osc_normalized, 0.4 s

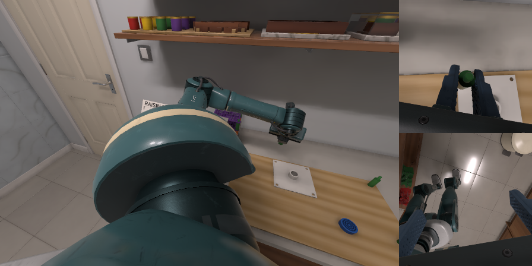R 284 -304 478, 0 0 -100, 0 -100 0, 110. L 508 491 172, 47 44 -77, 69 -72 1, 18. Base. Head 77 38. Camera 48 84 588, 18 77 -62, 97 -22 0

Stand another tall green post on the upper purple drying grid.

[0.000, 0.000, 0.000, 0.000, 0.000, 0.000, -1.00, -0.261, 0.546, 0.119, 0.011, 0.009, 0.138, 1.00, 0.000, 0.000, 0.000, 0.000, 0.000]
